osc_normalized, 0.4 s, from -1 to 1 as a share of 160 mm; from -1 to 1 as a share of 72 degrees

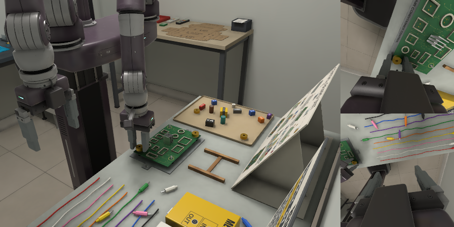R 299 -428 243, 0 1 -100, 0 -100 -1, 94. L 296 -153 41, 0 0 -100, 97 26 -1, 33. Base. Camera 833 -740 606, -50 71 -50, 82 57 -2

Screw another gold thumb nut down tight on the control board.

[0.000, 0.000, 0.000, 0.000, 0.000, 0.000, -1.00, -0.001, -0.002, 0.002, 0.001, -0.004, -0.291, 0.55, 0.000, 0.000, 0.000]
